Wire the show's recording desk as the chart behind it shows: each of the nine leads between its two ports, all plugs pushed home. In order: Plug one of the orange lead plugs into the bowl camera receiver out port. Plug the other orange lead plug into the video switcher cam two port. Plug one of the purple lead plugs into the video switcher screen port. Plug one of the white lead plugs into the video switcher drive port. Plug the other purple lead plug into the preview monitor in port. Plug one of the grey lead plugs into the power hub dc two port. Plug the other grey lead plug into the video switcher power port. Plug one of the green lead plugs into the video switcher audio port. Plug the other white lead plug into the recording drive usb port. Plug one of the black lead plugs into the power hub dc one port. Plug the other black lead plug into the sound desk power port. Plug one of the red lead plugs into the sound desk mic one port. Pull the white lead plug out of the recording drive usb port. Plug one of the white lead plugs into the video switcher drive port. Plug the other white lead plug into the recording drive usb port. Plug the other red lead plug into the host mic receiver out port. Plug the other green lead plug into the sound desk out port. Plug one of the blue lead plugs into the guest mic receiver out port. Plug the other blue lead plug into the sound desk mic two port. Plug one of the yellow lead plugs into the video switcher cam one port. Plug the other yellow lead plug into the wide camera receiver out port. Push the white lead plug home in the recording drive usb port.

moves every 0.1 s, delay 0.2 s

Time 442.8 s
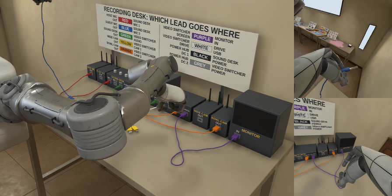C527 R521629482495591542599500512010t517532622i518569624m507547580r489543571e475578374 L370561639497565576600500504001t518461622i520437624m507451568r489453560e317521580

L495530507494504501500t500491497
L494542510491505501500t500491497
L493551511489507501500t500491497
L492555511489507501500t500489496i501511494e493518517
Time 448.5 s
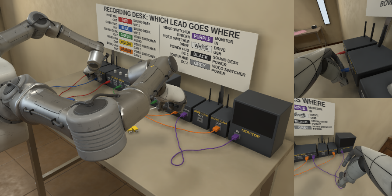C527 R521629482495591542599500512010t517532622i518569624m507547580r489543571e475579374 L425678662526591533579500439000t518461622i519438623m507451568r489453560e366584610

L504499505t501480492
L503498505t501480492
L503498504t501480492
Lt501480492
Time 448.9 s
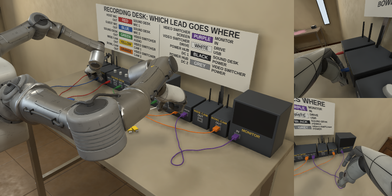C527 R521629482495591542599500512010t517532622i518569624m507547580r489543571e475579374 L427678663526591533579500439000t518460622i519438623m507451568r489453560e367585610

Lt501480492
L502498503t501480492
L501498502t501480492
Lt501480492
Lt501480492
